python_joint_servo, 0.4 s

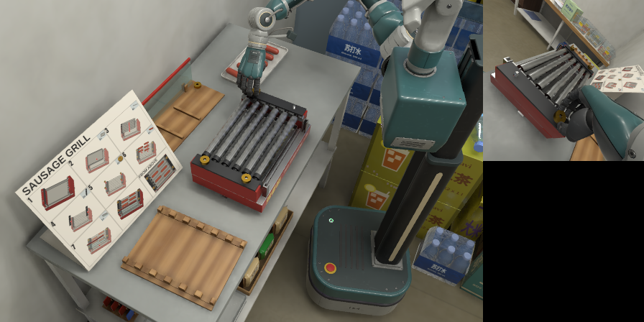R joints 114 61 -123 107 -51 50 124, 477 -163 129, 0 1 -100, 13 99 1, 16, tips 10 32 123, 23 65 125, 3 61 124, -13 61 121, -28 62 109. Torso joints 623. Base. Camera 381 955 1196, 8 -61 -79, -99 -13 1
arm.servo_j([1.984, 1.066, -2.153, 1.860, -0.895, 0.869, 2.157])
arm.gripper.move(0.016)
arm.move_thumb(0.010, 0.032, 0.123)
arm.move_index(0.023, 0.065, 0.125)
arm.move_middle(0.003, 0.061, 0.124)
arm.move_ring(-0.013, 0.061, 0.121)
arm.move_little(-0.028, 0.062, 0.109)
torso.move(0.623)
base.move(0.000, 0.000, 0.000)

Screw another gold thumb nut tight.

arm.servo_j([2.056, 1.129, -2.212, 2.004, -1.185, 0.703, 2.665])
arm.gripper.move(0.000)
arm.move_thumb(0.026, 0.054, 0.114)
arm.move_index(0.020, 0.050, 0.120)
arm.move_middle(0.004, 0.059, 0.123)
